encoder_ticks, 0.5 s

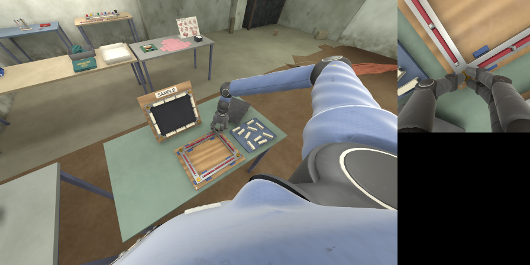R joints 80 59 -108 103 -63 -11 69, 655 -426 55, 0 2 -100, 46 89 2, 1, tips 0 -9 172, 15 12 176, -15 16 177. Torso joints 915. Base. Camera 121 -37 873, 56 -23 -80, -39 -92 0
2953,2724,816,3223,1326,1927,2836,1,0,-9,172,15,12,176,-15,16,177,915,0,0,2048

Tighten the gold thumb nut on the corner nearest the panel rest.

2966,2728,812,3234,1318,1932,2701,29,0,-28,177,15,24,179,-15,23,179,915,0,0,2048
